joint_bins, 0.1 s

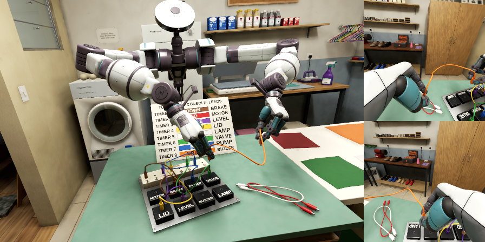R joints 117 31 -114 88 69 -32 84, 862 9 192, 0 48 -88, 100 -1 -1, 0, tips 21 44 153, 26 70 155, 9 56 79. L joints 114 61 -110 105 55 -30 90, 791 235 194, 16 -54 -82, -97 -22 -5, 0, tips 21 -44 152, 24 -70 154, 9 -56 79. Torso joints 512. Base. Camera 1442 -127 536, -93 8 -35, 11 99 -7

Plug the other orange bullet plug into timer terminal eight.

122 129 127 124 124 134 129 0 128 128 128 128 128 128 128 128 128 133 117 121 117 159 133 97 0 128 128 128 128 128 128 128 128 128 127 128 128 128
